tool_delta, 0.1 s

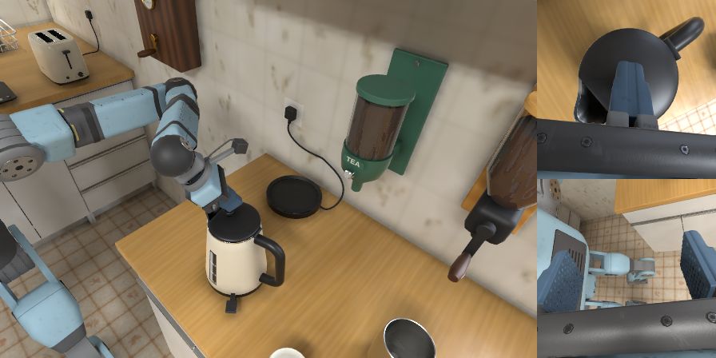R -455 276 46, 39 47 79, 79 27 -55, 94. L -60 505 487, 58 80 13, 21 0 -98, 0. Camera 752, 2 67 75, 100 -4 0

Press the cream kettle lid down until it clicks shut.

R501501500 L501500499501499499540
